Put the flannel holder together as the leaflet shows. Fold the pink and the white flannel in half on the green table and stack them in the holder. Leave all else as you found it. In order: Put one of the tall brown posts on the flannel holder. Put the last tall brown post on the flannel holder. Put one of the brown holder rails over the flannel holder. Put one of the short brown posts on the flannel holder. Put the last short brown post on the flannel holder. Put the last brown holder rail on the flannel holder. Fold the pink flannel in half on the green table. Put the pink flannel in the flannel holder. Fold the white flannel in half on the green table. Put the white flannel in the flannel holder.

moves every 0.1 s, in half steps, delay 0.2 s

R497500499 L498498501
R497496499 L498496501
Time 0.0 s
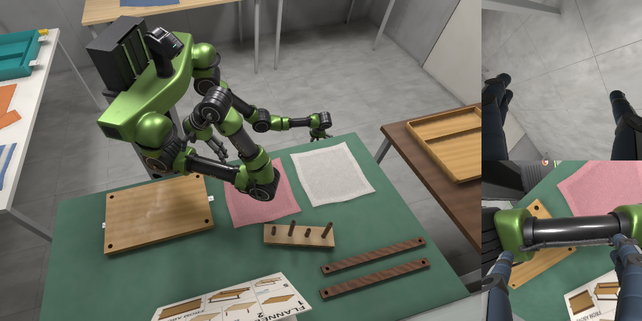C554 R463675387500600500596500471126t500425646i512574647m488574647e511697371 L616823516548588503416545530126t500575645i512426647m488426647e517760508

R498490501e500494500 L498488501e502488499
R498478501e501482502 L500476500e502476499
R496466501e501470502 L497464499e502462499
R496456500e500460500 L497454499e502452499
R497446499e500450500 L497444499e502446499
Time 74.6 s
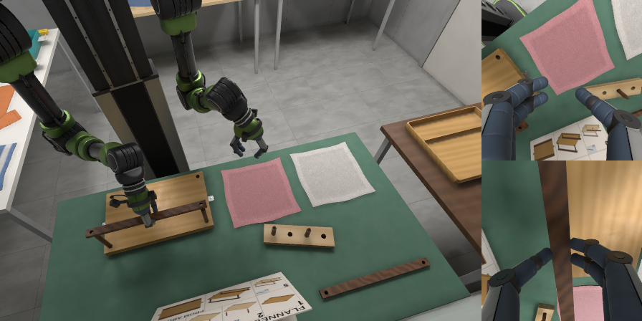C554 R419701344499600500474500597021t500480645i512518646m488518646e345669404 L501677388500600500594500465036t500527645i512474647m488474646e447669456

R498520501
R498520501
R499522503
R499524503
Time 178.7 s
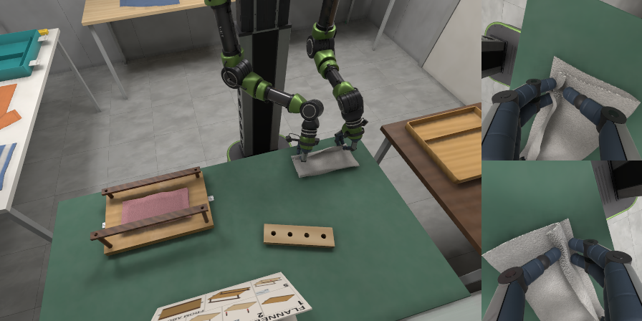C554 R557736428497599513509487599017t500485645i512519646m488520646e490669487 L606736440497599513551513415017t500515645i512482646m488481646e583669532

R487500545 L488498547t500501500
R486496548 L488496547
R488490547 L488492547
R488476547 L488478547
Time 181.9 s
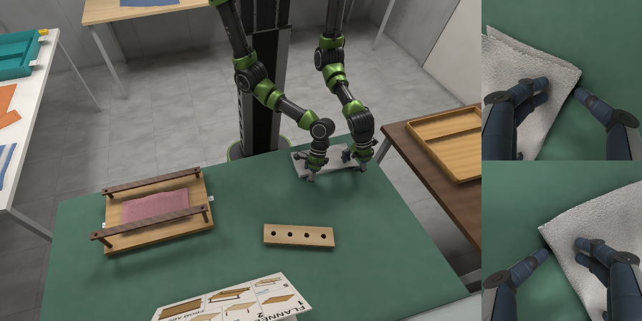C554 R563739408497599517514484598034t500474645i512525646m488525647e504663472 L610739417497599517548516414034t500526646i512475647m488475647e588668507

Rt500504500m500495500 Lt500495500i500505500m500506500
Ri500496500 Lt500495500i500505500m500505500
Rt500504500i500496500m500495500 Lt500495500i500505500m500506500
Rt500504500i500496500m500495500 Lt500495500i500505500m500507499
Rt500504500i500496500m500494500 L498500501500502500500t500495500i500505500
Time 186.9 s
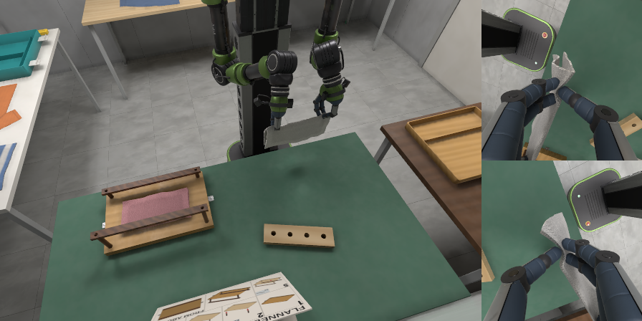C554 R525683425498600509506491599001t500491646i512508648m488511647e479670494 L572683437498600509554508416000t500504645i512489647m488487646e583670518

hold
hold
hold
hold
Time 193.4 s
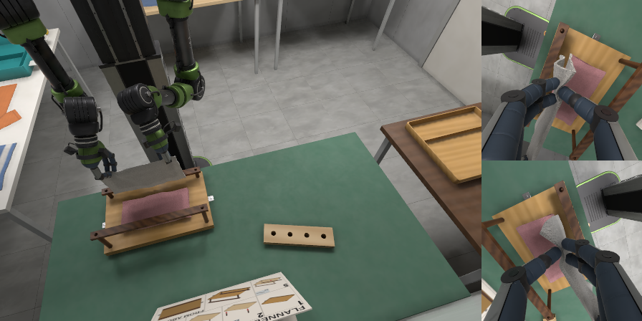C554 R382684376498600509506491599001t500491646i512508648m488511647e337670445 L429683388498600509554508416000t500504645i512489647m488487646e443670468

R496576512491500499500 L499576513491500499500
R497576508483500496500 L501576508484500497500
R502570489474500493500 L505572490474500495500
R508562469467500491500 L508564471467500491500
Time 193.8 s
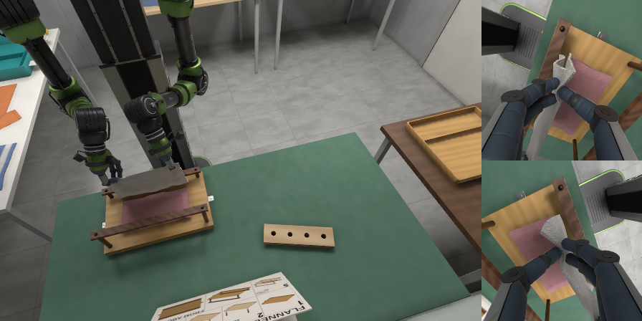C554 R382696377498600506506494600001t500491646i512508648m488511647e332669451 L429696390498600506554506416000t500504645i512489647m488487646e446670476

R513556455466500489500 L513558456464502490500
R514554448467500491500 L514554448467502491500
R514552446467500491500 L516552445469500490500
R513552444467500491500 L516550445469500490500
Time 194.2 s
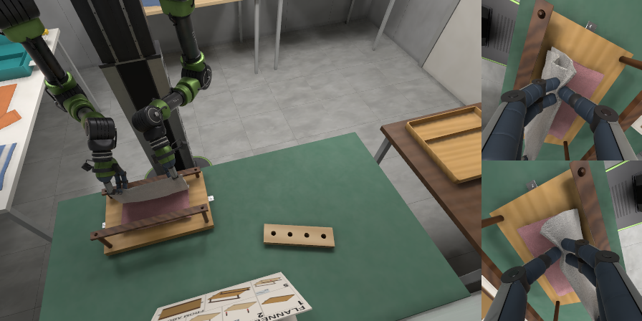C554 R384707371503599488506511599001t500491646i512508647m488511647e326668458 L431707384503599488554488416000t500504645i512489647m488487646e449669484

R514550446469498490500 L516550447469500492500
R513548450471498492500 L516550451470500494500
R513546455476500492500 L513546456474500495500
R510544460479500495500 L512544459478500493500
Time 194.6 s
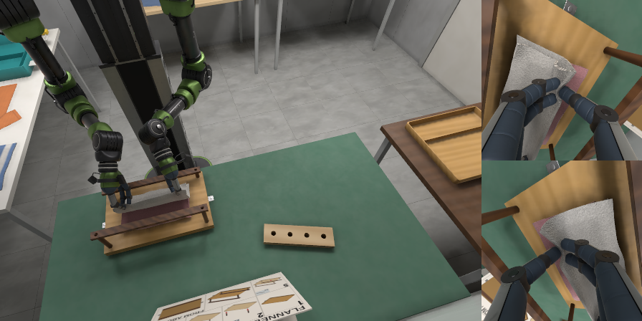C554 R386716361508595470507529595001t500491646i512507647m488511647e325668458 L433716373508595471553471420000t500504645i512490647m488487645e449669485

R510540464481500496500 L510540464483500494500
R508536469484500497500 L510536469485500495500
R506524481490500497500 L506524481489502498500
R503512490495500498500 L503512492
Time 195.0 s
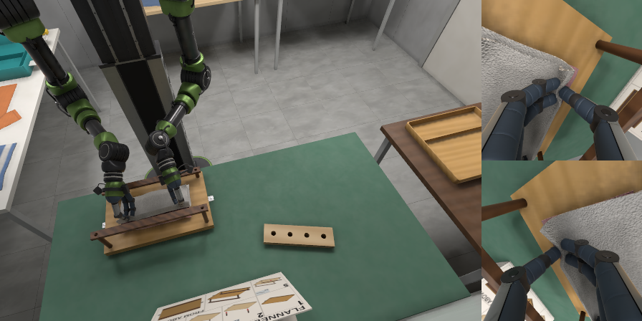C554 R388723354510591459508540591001t500490646i512507647m488511647e327668457 L435723366511591459552460424000t500504645i512490647m488487645e448669483

hold
hold
hold
Rt500515493i500489495m500488495 Lt500488493i500513495m500507497
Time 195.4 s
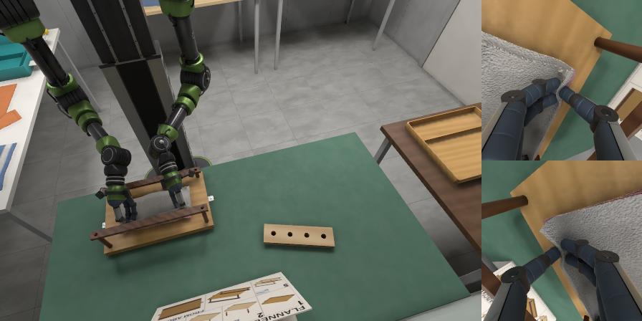C554 R389726352511589456508543590001t500490646i512507647m488510647e328669456 L436726364511589456551457426000t500504645i512490647m488487645e448669482

Rt500500497i500502498m500501498 Lt500503498i500500498m500497500
Rt500484499i500518499m500515499 Lt500521500i500485499m500486501
Rt500478500i500523500m500520500 Lt500526500i500479500m500482501
R499498503t500478500i500522500m500520500 Lt500526501i500479500m500483501
Rt500488500i500512500m500511500 Lt500513500i500488500m500491500
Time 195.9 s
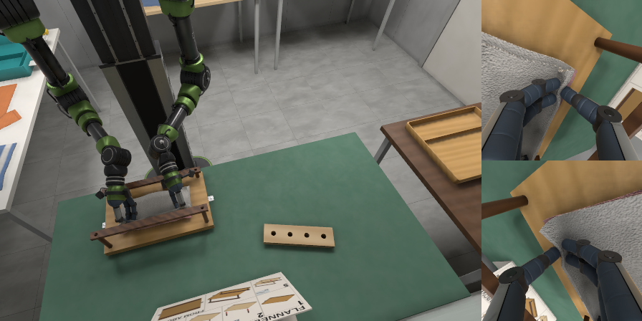C554 R389726351511589456508543590007t500488645i512510646m488513646e328669456 L436726364511589456551457426006t500509644i512488646m488484646e448669482

Rt500496500i500505500m500504500 Lt500504500m500497500
hold
Rt500501500i500502500 Li500498501
R499498503i500502501
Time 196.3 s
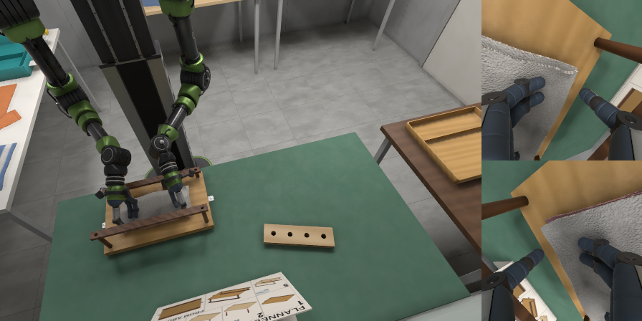C554 R389726351511589456508543590045t500468645i512530646m488531647e328669456 L436726364511589456551457426045t500532645i512470646m488469646e448669482

R499496503 L499496503i500498501
R499494503i500502501 L499494503
R501492502 L499492503i500498500
R501490502 L501490502
R498482507 L498482507
R496472517i500500499 L496470517
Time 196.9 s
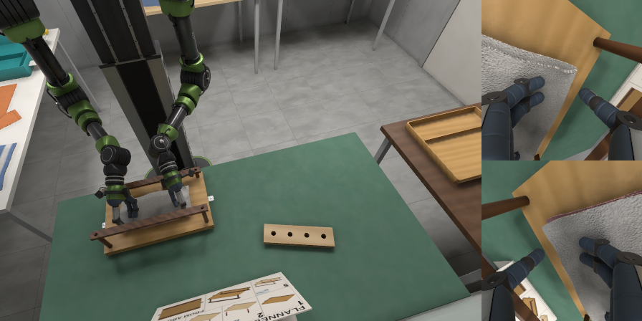C554 R389725352511589456509543590046t500468645i512531647m488531647e328669456 L436725364511589456551457426046t500532645i512469647m488469646e448669482

R493460526 L492460524i500501500
R492454531i500499500 L492454531502498499500
R490444536505500502500 L490444536507498502500
R488430543514500503500 L489430545514500503500
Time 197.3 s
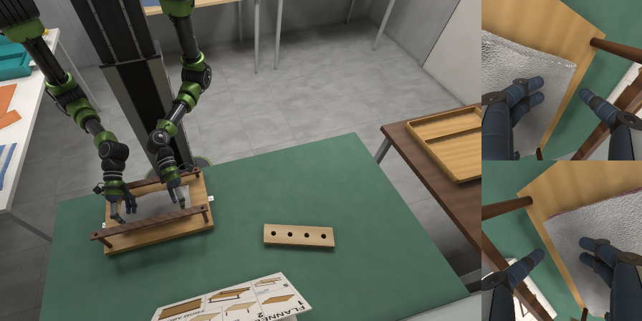C554 R388720354511589456508543590046t500468645i512531646m488531647e326668458 L435720366511589456551457426046t500532645i512468647m488469646e449669485

R486410554521500505500 L484412555522500507500
R482394567528500506500 L482394565526500507500
R481384574531500510500 L480384572531500508500
R479384574533500509500 L481384574533500509500
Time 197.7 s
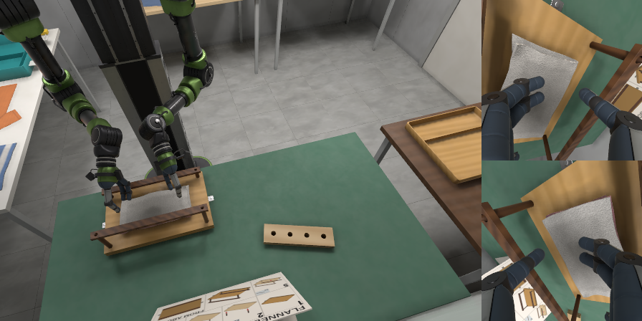C554 R386707362509593464508536593045t500468645i512531647m488531647e323667461 L433707375509593464552465423046t500532645i512469647m488469646e451668488

R482396567529498508500 L482396567531502508500
R486416552524498506500 L486416552524502506500
R492444535517500504500 L490444536517500504500
R496472519
